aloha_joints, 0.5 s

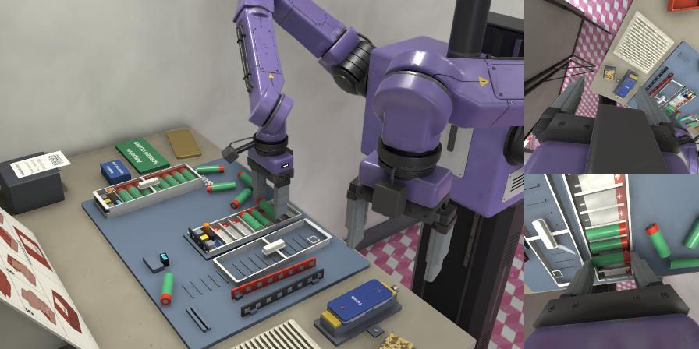R joints 146 41 32 133 96 66 47, 371 -182 853, 0 0 -100, -4 -100 0, 65. L joints 145 38 47 85 -13 -112 84, 522 256 1067, 0 0 -100, 27 -96 0, 94. Torso joints 647. Base. Camera 990 600 1505, -52 -68 -51, -80 61 0
[2.527, 0.670, 0.818, 1.486, -0.235, -1.956, 1.458, 1.00, 2.545, 0.719, 0.567, 2.315, 1.673, 1.149, 0.828, 0.69, 0.647, 0.000, 0.000, 0.000]

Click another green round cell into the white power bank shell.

[2.527, 0.670, 0.818, 1.486, -0.235, -1.956, 1.458, 1.00, 2.500, 0.704, 0.556, 2.311, 1.641, 1.104, 0.867, 0.58, 0.647, 0.000, 0.000, 0.001]
